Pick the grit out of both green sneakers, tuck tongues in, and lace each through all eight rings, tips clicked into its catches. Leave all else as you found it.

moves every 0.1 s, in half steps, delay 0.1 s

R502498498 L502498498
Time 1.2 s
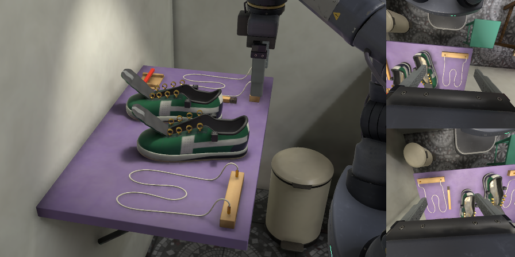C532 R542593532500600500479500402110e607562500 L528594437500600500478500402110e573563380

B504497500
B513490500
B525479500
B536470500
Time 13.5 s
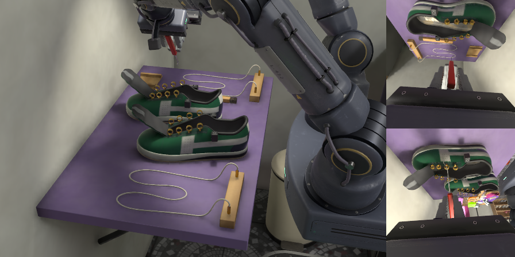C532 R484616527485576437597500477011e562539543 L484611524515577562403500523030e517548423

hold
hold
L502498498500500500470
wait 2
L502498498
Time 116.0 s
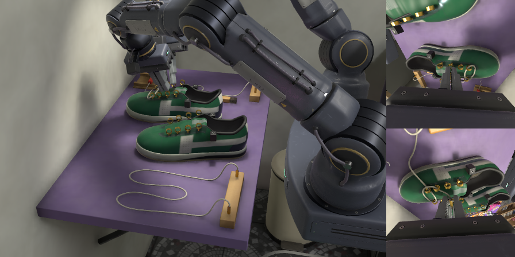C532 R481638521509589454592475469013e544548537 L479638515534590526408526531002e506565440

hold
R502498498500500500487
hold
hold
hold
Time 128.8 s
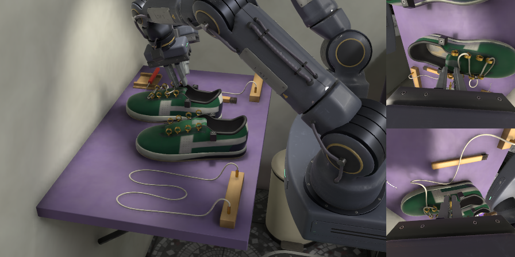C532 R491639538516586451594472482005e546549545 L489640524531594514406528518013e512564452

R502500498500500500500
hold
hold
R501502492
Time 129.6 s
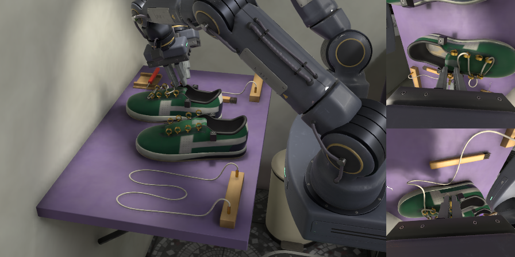C532 R491641535516585450594472482005e545550545 L489640524531594514406528518013e512564452

R499500480480506503500 L502498500492502503500
R499500482476508504500 L502500496486504501500
R499500484476508504500 L502500496482506503500
R501500488480506505500 L502498496482506503500
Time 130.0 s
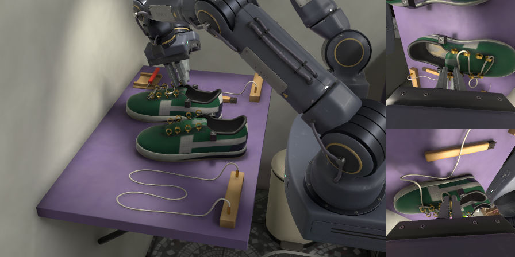C532 R491642532511577437594472482005e545552549 L489640524529595506406528518013e514566457

R501498492486504503500 L502498496488504503500
R502498494
R502498496498500500500 L502500496498500500500
hold
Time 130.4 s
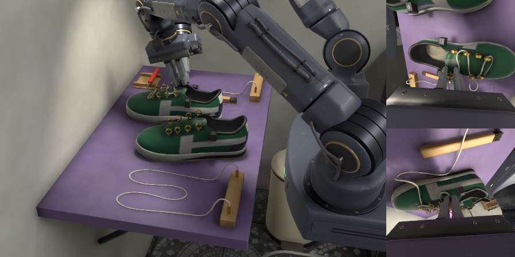C532 R491642531509572431594472482005e546553551 L489640524528596499406528518013e515568460

L502498498
L502498500500500500487
hold
L502498498
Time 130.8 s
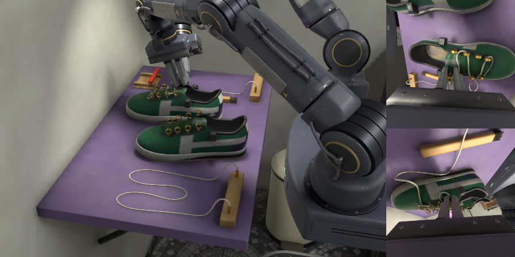C532 R491642531508572431594472482005e546553551 L489640524528596498406528518013e515568460

hold
hold
hold
hold
hold
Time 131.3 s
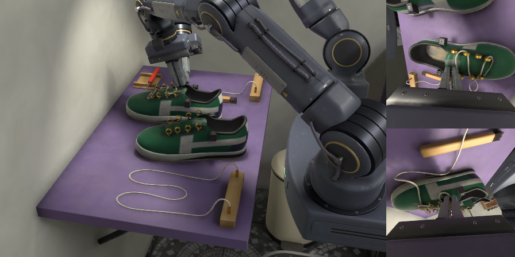C532 R491642531509572431594472482005e546553551 L489640524528596498406528518002e515568460

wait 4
L502498496
hold
hold
R500500498500500500510
R500500498500500500508
hold
hold
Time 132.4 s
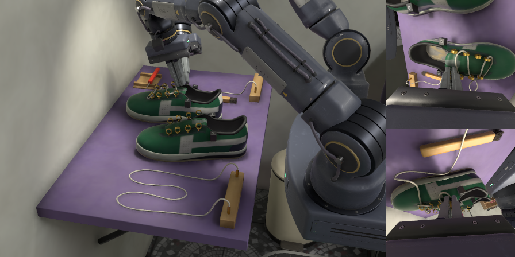C532 R491642530509572431594472483005e546553551 L489640524528596498406528518002e515568460

hold
R502498498
R502494500 L502498494
R500490506 L499496488
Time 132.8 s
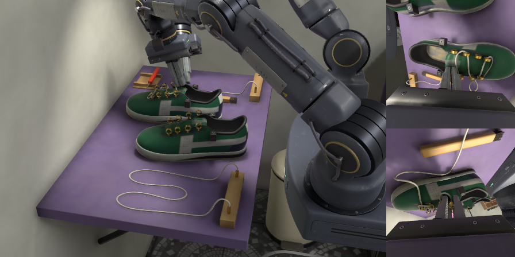C532 R491642531509572431594472483013e546553551 L489640524528596498406528518002e515568460

R501486510 L497496480
R501484512 L496494474
R504486506504500504500 L496492472
R514490497509502509500 L494488476
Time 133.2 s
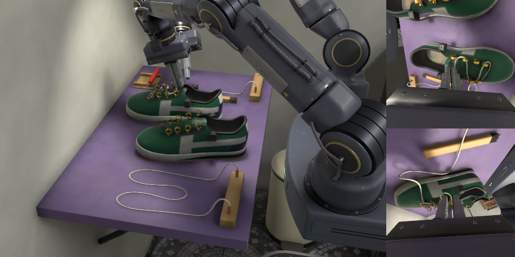C532 R491639533508572431595473482013e547552552 L488639519528596498406528518002e514565456

R527492486513502517500 L497490480496502500500
R540496477520504525500 L499490486492502503500
R542500471522504528500 L499490492490502503500
R540504471522502524500 L497488492490504503500
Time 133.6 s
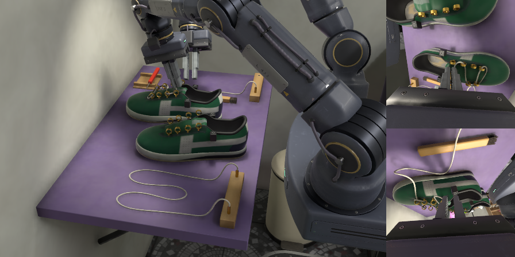C532 R496639530497579439597487478013e556545549 L487637517527596495406528518002e514565456

R528510478515502519500 L495486488486504503500
R513514485 L493480482480506503500
R503514492502500502500 L490474479478506506500
L492468475482506507500
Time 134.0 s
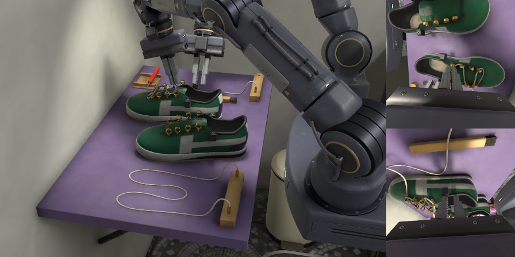C532 R501641526487584447597500476012e566539547 L485633514524595481406527518002e516567462

L494466472491504509500
L496464474499504512500
L498466476503504512500
R502504496 L498466478505502512500
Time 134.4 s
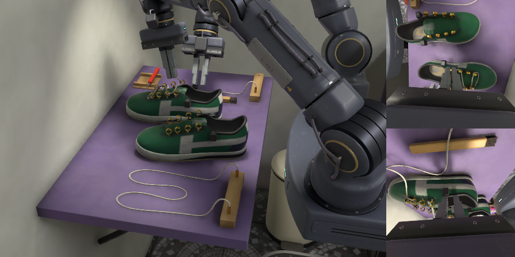C532 R501641526487584447597500476013e565539547 L484627510517596477404522520002e518563460

R502504496500500500500 L498468478507502512500
L500466478507502512500
L500464478505502512500
L498464478505502512500
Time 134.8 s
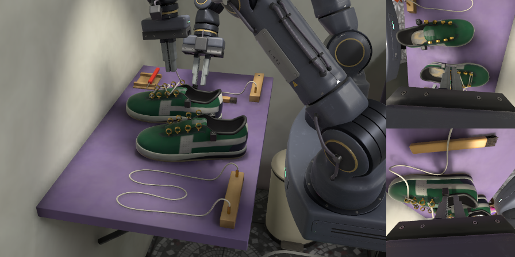C532 R501641526487584447597501476013e566539547 L483620505508598482403512522002e523553452

L498464478505502514500
L498464476505502514500
L501468480505502510500
R502502496 L501476486506500506500
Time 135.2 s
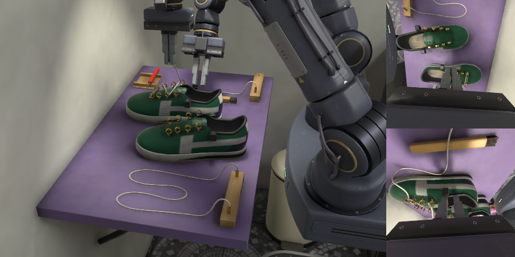C532 R501641526487584447597501476013e566539547 L483614502500599485403503524002e526548446

R500484504500500496500 L508494503518498497500
R499456514499500490500 L518518529535494483500
R492432535499500480500 L528536550548492474500
R488426559498500470500e471510494 L532544560558492468500
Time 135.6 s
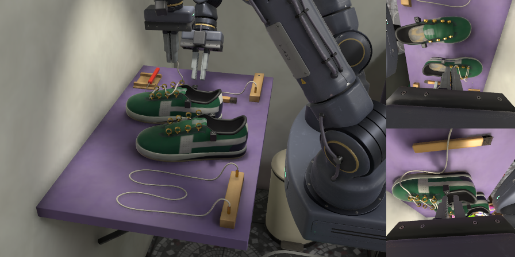C532 R500633530493584446597493476013e566539547 L486616506508599507402507521002e525546438

R488436561498500466500 L533544562560492468500
R487448547498498468500 L533542562562490467500
R489468515496498478500 L532538560560490468500
R493490480497500490500 L530532554556492470500
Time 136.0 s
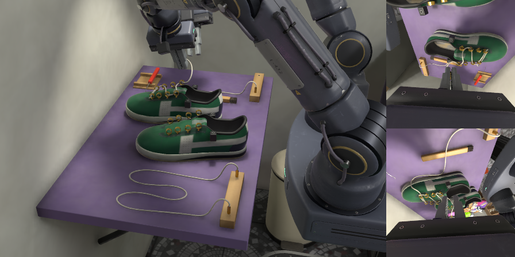C532 R497623539510583445594473477013e558542546 L492624519528584546404521521002e516551428

R495506462 L523524540542494477500
R499516462 L514514525527496486500
R502518474 L507506512514498493500
R503514486 L504502504
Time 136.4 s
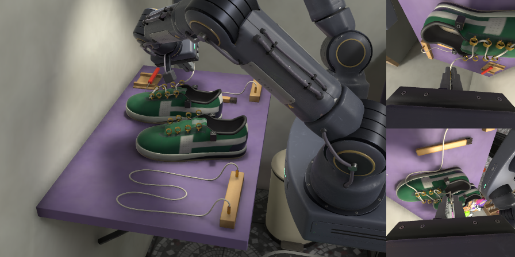C532 R496626533511582444593472477013e557542545 L495628525536568564407527523002e508557424

R503508492
hold
hold
hold
R502498498500500500487
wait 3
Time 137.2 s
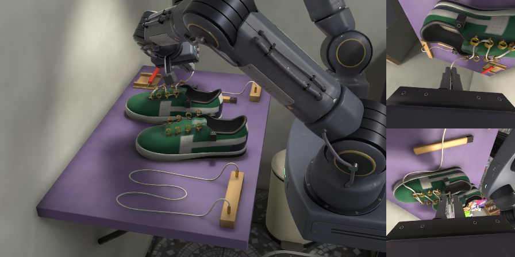C532 R496627532511582444593472477013e557542545 L495628525536568564407528523002e508558424

hold
hold
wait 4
L502498498502500500511
hold
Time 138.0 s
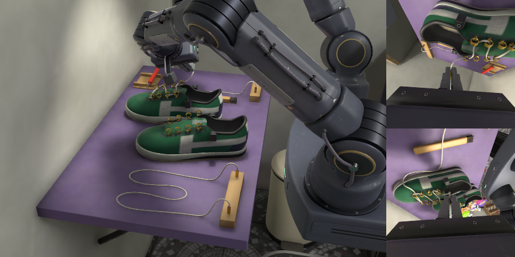C532 R497627532511582444593472477005e557542545 L495628525536568564407527523002e508558424

hold
hold
hold
hold
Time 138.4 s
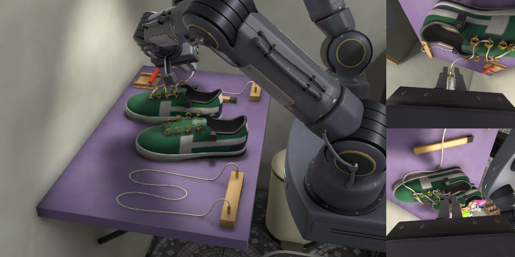C532 R496627532511582444593472477005e557542545 L495628525536568564407527523013e508558423

L499498492
L499496480
R502500498504504496500 L500490466498500502500
R502500498511512489500 L506482451493500509500e528466476
R502502496521526480500 L518472447487500517500e550448476
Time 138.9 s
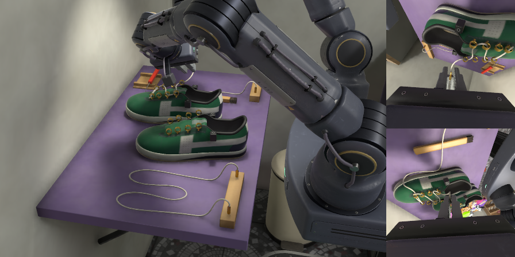C532 R496627532511583445592471475005e557542544 L495627521535569564406527523013e511554419

R506502496530540472500 L532462450482502525500e569436481
R508504493537550463500 L537462457480502528500e573438487
R506504494539554461500 L538464465482502525500e570448491
R506504494539554461500 L528472472484502521500
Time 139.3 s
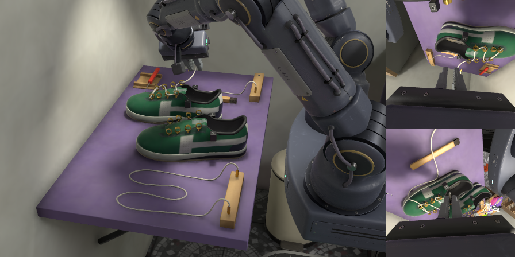C532 R497628531517590460572461443005e555540536 L501620511522581555403513521013e525542415

R508504495539554459500 L522478476487502517500
R510502493539552459500 L517482483491502511500
R510500493541554459500 L513488487495502508500
R510500493541552461500e454522443 L509492491494500506500
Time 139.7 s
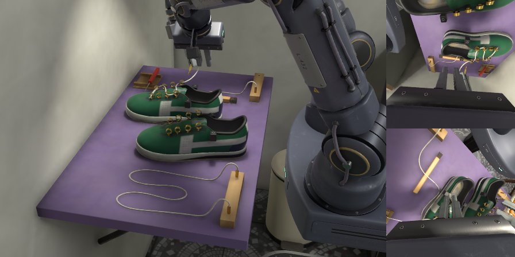C532 R498629530532592477533466412005e548542526 L505616507514587547402504521013e533538414

R509500491539554461500 L510492493496500504500
R509502489535550463500 L508492493496500504500
R509506491532544468500 L506494494
R508512493524532476500 L506496498498500502500
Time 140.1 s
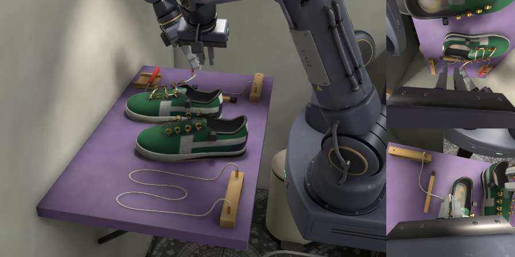C532 R500629528550586486491489401005e539548517 L506614505511589545402501521013e535536413

R504520496513518487500 L506496498
R504524498506510494500
R502520500502504498500 L502498500500500502500
R502512500 L502500500
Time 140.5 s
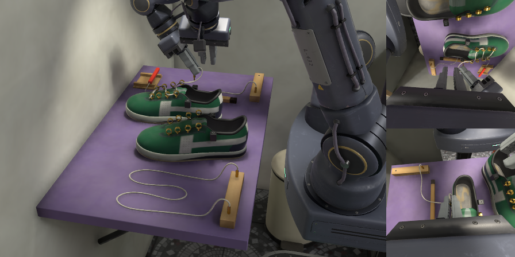C532 R501633527556582487478500403005e535551515 L507614505510589545402500521013e536536413

hold
hold
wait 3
L502498502
hold
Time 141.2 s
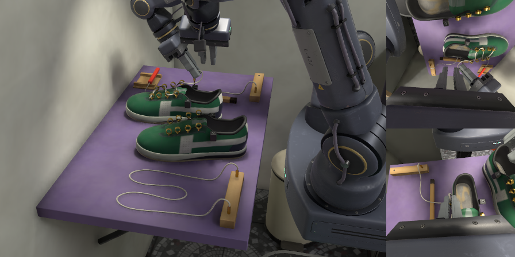C532 R500634527556582487478500402005e535552515 L507614505510589545402500521013e536536413

hold
hold
R504502500
R504506500
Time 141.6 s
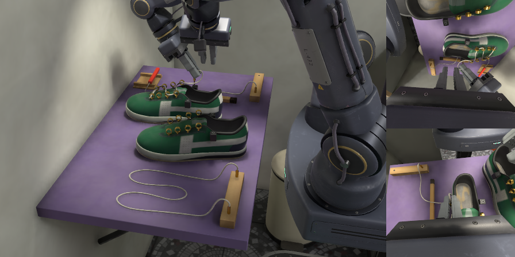C532 R500634527556582487478500402005e535552515 L507614505510589545402500521013e536536413

R504510500
R502510500
R502508500
R502506500
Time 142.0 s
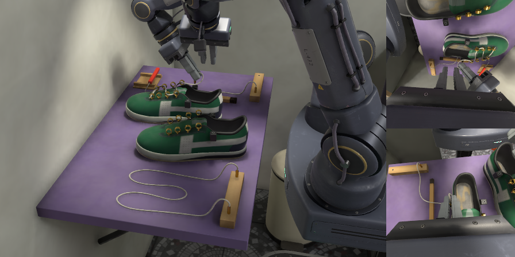C532 R501636527556582487478500402005e534552515 L507614505510589545402500521013e536536413

hold
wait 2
R502502500
R502506500
R502512500
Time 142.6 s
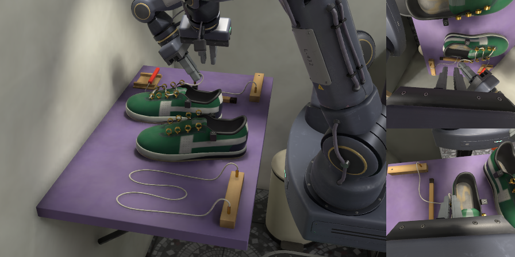C532 R501637527556582487478500402005e534553515 L507614505510589545402500521013e536536413

R502516500
R502518500 L500500500
R502518500
R502518500
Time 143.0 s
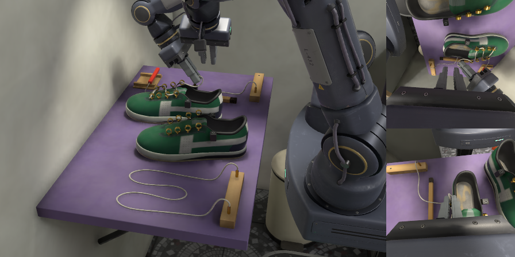C532 R501639527557581487478500402005e533553515 L507614505510589545402500521013e536536413

R502520500
hold
hold
hold
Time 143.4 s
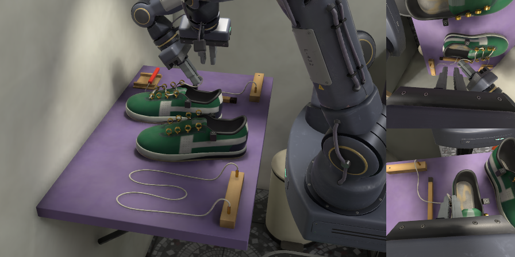C532 R501640527557581487478500402005e533554515 L507614505510589545402500521013e535536414

R502500500500500500500
hold
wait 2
R502498500
hold
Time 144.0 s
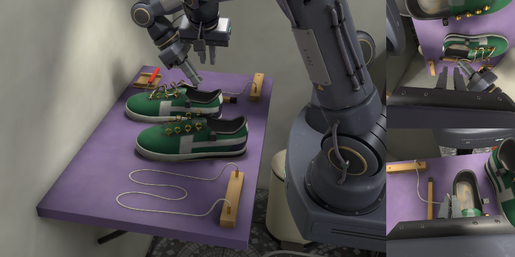C532 R501640527557581487478500402005e533554515 L506614505510589545402500521013e536536413

hold
hold
R502498500500500500513
hold
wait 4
